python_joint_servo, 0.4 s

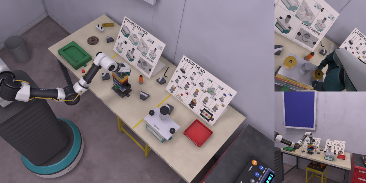R joints 49 22 81 18 -93 2, 613 -400 225, 0 0 -100, 99 -13 0, 16, tips 14 26 125, 16 70 126, 7 44 70, -10 42 62, -21 41 55. Torso joints 390. Base. Camera 11 -1171 1503, 38 40 -84, 73 -69 0
arm.servo_j([0.854, 0.392, 1.413, 0.308, -1.615, 0.037])
arm.gripper.move(0.016)
arm.move_thumb(0.014, 0.026, 0.125)
arm.move_index(0.016, 0.070, 0.126)
arm.move_middle(0.007, 0.044, 0.070)
arm.move_ring(-0.010, 0.042, 0.062)
arm.move_little(-0.021, 0.041, 0.055)
torso.move(0.390)
base.move(0.000, 0.000, 0.000)

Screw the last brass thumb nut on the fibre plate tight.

arm.servo_j([0.855, 0.392, 1.411, 0.308, -1.614, 0.036])
arm.gripper.move(0.001)
arm.move_thumb(0.002, 0.037, 0.124)
arm.move_index(0.029, 0.058, 0.124)
